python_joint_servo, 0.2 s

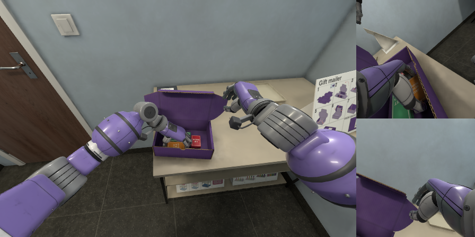R joints 52 46 -39 133 7 -67 65, 528 -124 1061, 54 23 -81, 83 -5 55, 22, tips 15 29 124, 21 65 125, 4 65 126, -13 66 121. L joints 58 25 -44 85 71 -75 -54, 478 45 838, 1 0 -100, -3 100 0, 71, tips 16 -4 124, 22 -90 125, 4 -90 124, -12 -90 121. Torso joints 468. Base. Camera 148 7 1358, 70 6 -72, 9 -100 0
right.servo_j([0.916, 0.802, -0.677, 2.313, 0.116, -1.168, 1.141])
right.gripper.move(0.022)
right.move_thumb(0.015, 0.029, 0.124)
right.move_index(0.021, 0.065, 0.125)
right.move_middle(0.004, 0.065, 0.126)
right.move_ring(-0.013, 0.066, 0.121)
left.servo_j([1.019, 0.429, -0.761, 1.476, 1.231, -1.303, -0.945])
left.gripper.move(0.071)
left.move_thumb(0.016, -0.004, 0.124)
left.move_index(0.022, -0.090, 0.125)
left.move_middle(0.004, -0.090, 0.124)
left.move_ring(-0.012, -0.090, 0.121)
torso.move(0.468)
base.move(0.000, 0.000, 0.000)

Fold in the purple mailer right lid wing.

right.servo_j([0.940, 0.866, -0.625, 2.221, 0.364, -1.097, 1.121])
right.move_middle(0.004, 0.066, 0.125)
right.move_ring(-0.013, 0.067, 0.121)
left.servo_j([1.017, 0.428, -0.763, 1.470, 1.229, -1.303, -0.947])
left.gripper.move(0.056)
left.move_thumb(0.016, -0.026, 0.123)
left.move_index(0.021, -0.079, 0.125)
left.move_middle(0.004, -0.083, 0.124)
left.move_ring(-0.013, -0.087, 0.122)
